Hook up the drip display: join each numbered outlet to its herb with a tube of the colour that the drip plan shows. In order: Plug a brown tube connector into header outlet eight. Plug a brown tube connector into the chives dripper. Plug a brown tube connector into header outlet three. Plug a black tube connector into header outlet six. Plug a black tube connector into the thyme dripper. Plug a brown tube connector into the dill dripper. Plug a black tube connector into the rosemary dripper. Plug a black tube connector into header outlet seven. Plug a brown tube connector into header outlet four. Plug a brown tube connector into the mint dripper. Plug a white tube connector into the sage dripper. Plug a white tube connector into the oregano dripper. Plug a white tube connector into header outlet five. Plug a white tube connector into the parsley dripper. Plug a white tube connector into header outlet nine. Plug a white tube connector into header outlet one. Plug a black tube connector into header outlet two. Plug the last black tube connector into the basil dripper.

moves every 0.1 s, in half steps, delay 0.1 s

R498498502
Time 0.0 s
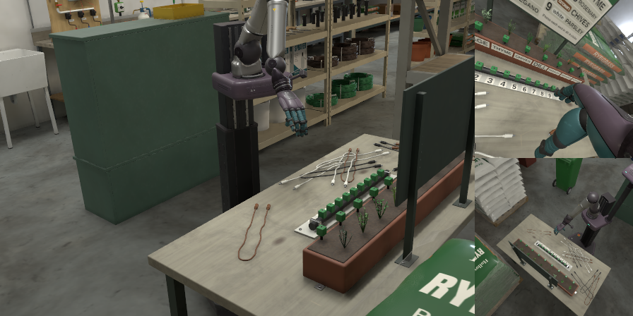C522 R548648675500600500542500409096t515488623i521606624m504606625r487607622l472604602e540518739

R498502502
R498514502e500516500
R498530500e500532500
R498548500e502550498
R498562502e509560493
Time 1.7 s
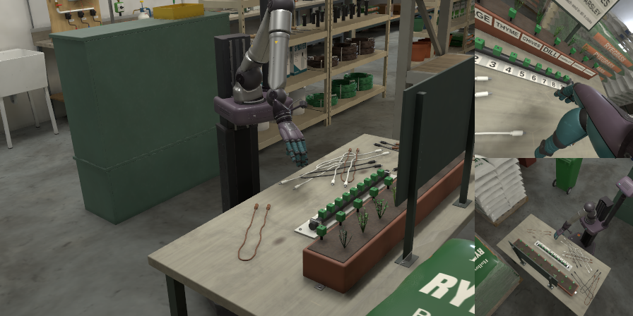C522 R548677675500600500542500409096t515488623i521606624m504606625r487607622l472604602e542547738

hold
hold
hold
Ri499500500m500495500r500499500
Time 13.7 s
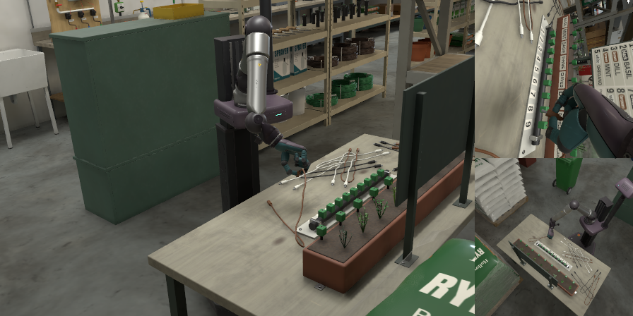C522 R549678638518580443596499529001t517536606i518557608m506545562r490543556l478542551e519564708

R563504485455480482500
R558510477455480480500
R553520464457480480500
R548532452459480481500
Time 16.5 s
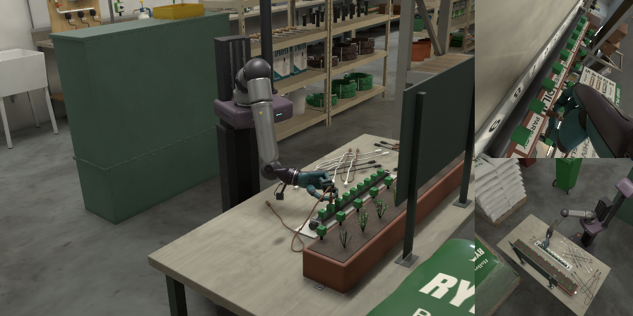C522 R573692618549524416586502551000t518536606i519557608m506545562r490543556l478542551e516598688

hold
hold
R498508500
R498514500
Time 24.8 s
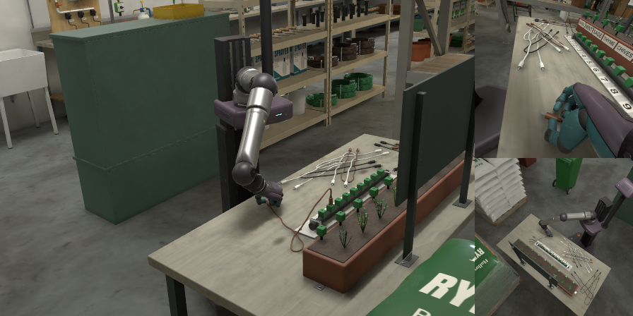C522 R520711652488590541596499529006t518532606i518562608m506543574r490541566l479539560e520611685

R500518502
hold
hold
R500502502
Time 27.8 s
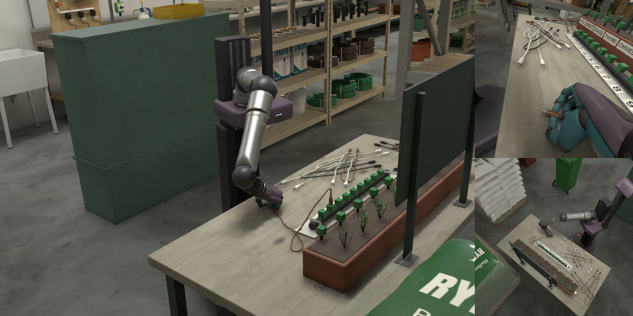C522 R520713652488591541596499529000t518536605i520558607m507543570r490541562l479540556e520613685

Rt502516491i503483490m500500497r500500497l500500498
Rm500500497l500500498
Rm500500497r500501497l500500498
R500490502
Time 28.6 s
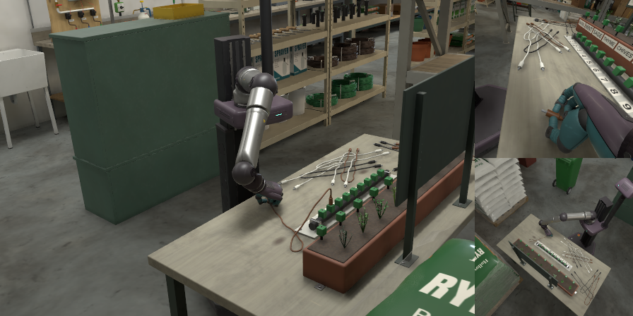C522 R520709652488591541596499529000t518536606i518557608m507544563r490542557l479540552e521610685

R516380505484496497500m500501499r500502499l500501499
R525368508475496492500e520366550
R531366511465494487500
R543374512457494484500
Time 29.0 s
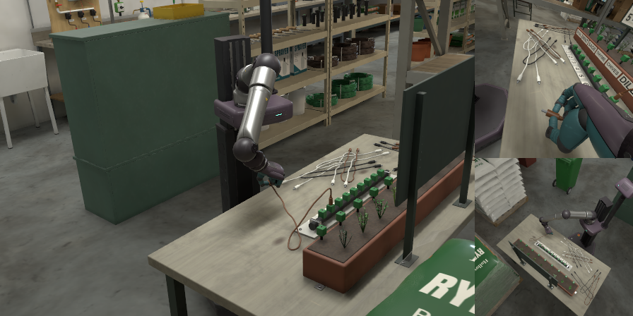C522 R523690652490594531595500531000t518536606i518557608m507545562r490543556l478541551e524594690

R557386513453494484500
R577404514453494484500
R595424516453494482500
R609444517453492482500
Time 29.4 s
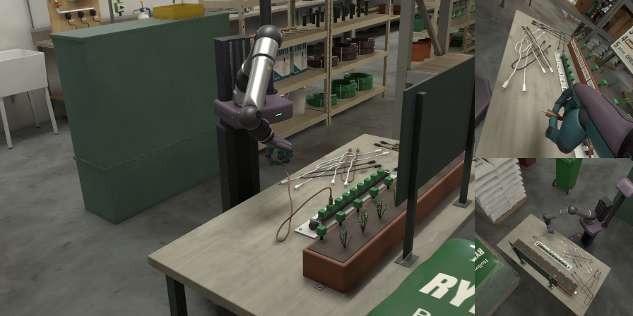C522 R533673652498600506594500534000t518536606i518557608m507545562r490543556l478541551e527572703

R617462518451492482500
R621472518451492480500
R621476518453494480500
R621478518453494480500
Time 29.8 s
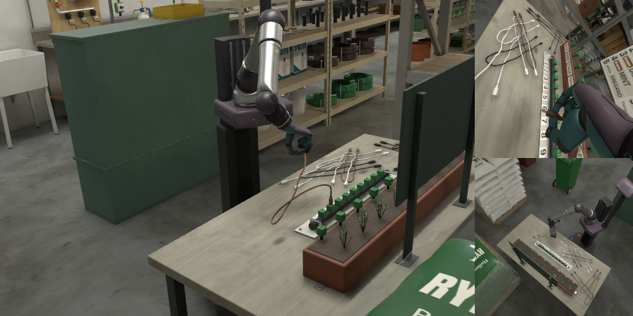C522 R556666654510597476592500538000t518536606i518557608m507545562r490543556l478541551e532558718

R621478518453494480500
R621480518451494480500
R621480516454494478500
R620484510454494478500
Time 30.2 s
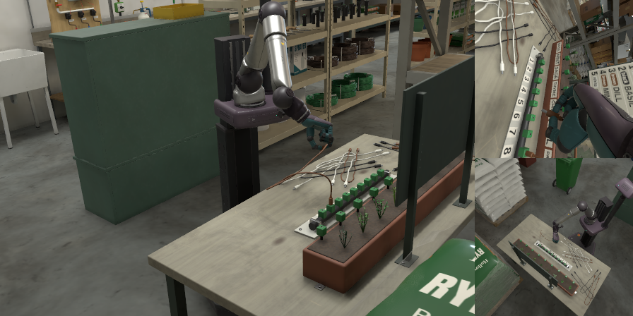C522 R574663655519587455591501541000t518536606i518557608m507545562r490543556l478541551e533554724

R621488498454494478500
R616496484454494478500
R613504465454492478500
R605510444454492476500
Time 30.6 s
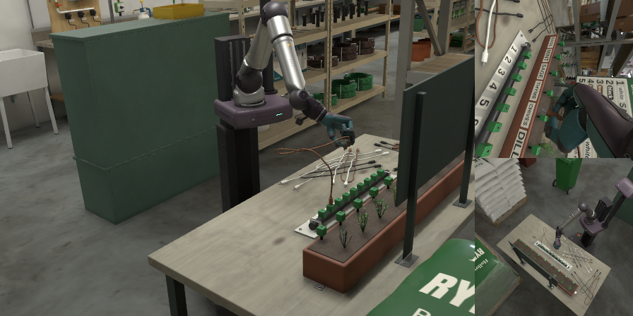C522 R594661653531570435590501544000t518536606i518557608m507545562r490543556l478541551e535554726

R596518426454494476500
R587522415460494479500
R577526416467496483500
R565524423479496488500
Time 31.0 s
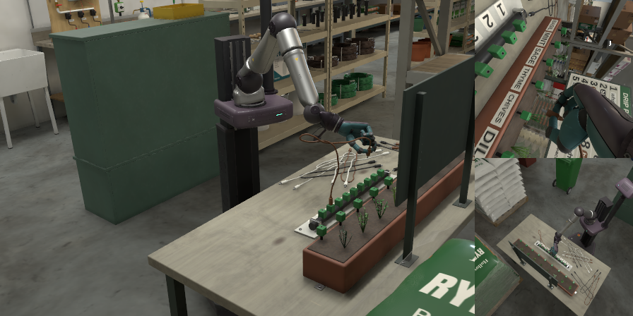C522 R612663639541547422588502547000t518536606i518557608m507545562r490543556l478541551e543566714

R550526434487498491500t501516491i504483488
R537524445
R526524456
R517520465
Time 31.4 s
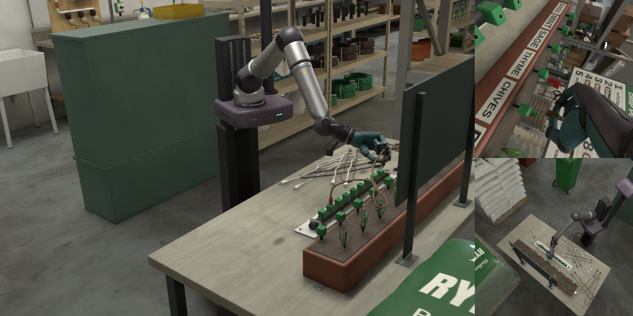C522 R619667630543541420588501548000t518536606i518557608m507545562r490543556l478541551e547574709

R512518473
R508512481
hold
hold
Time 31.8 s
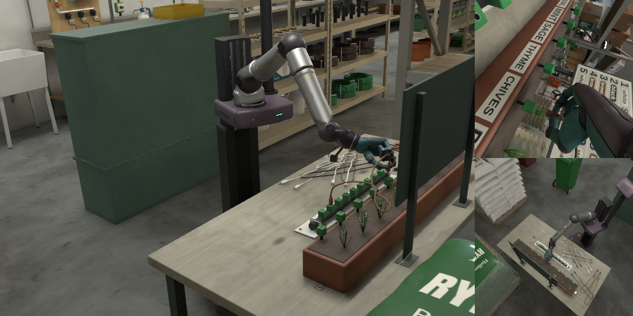C522 R621670625543541420588501548000t518536606i518557608m507545562r490543556l478541551e548581706

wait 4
R496498502
hold
hold
R496498500
hold
R498500500496500498500
R498506500487500491500
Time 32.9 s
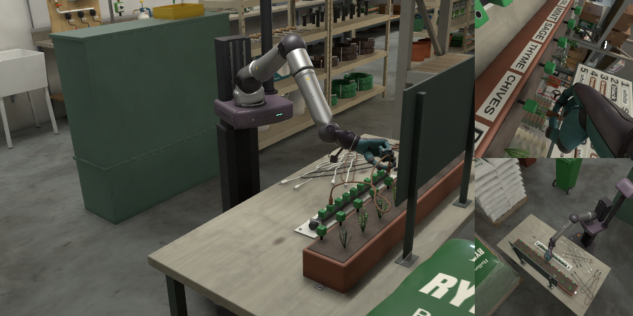C522 R621670625543541420588501548000t518536606i518557608m507545562r490543556l478541551e548581706

R498512500481500486500
R496514500483500487500
R496510500
R498510500
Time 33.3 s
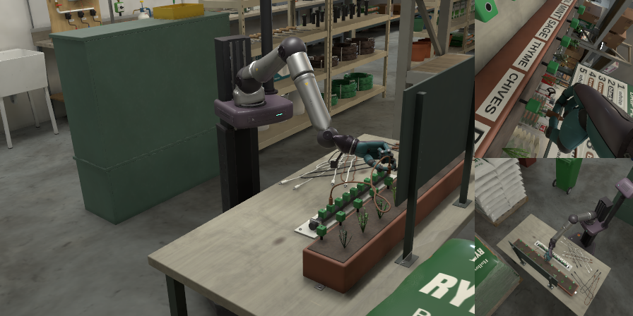C522 R621672625545532417588500548000t518536606i518557608m507545562r490543556l478541551e549584704

R498508502
R498510502
R498510502
hold
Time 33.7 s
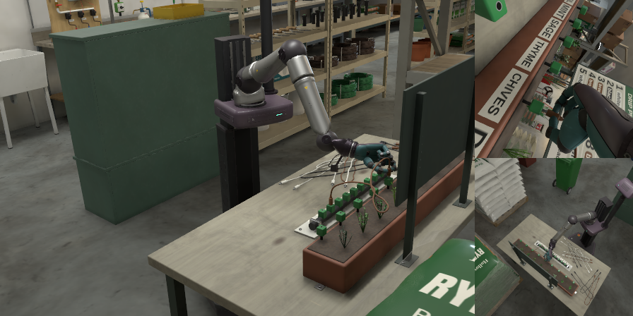C522 R621673625546530416588499548000t518536606i518557608m507545562r490543556l478541551e549586703

hold
hold
R496504500
hold
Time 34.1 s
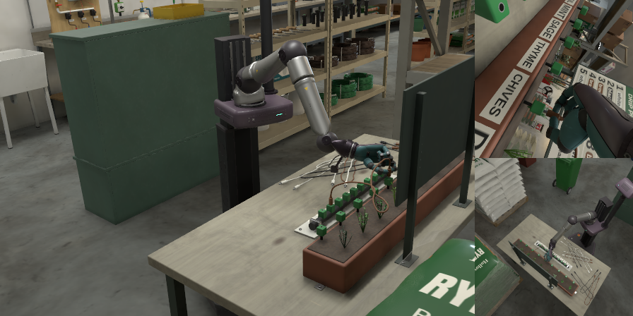C522 R621674625546530416588499548000t517536606i518557608m507545562r490543556l478541551e549586703

R496508500
R496512500
R496518500
R494520501
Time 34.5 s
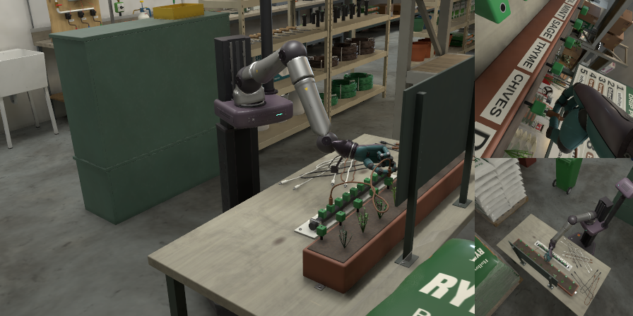C522 R622674625546529416588499548000t517536606i518557608m507545562r490543556l478541551e549587702

R494522501502502500500t502515492i504483487
hold
R494520501502500500500
R492518501502500500500
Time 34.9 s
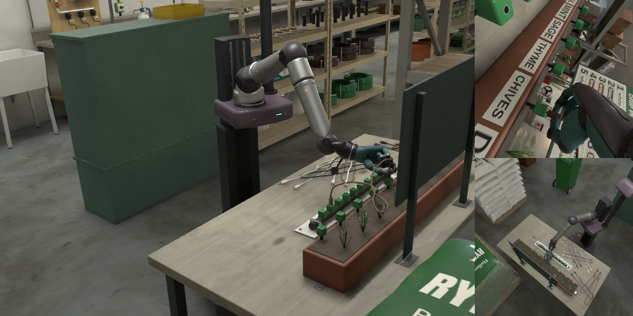C522 R622675625546529416588498548000t515536606i518557608m507545562r490543556l478541551e549588702

R492514503
hold
R492512503500500500500
hold
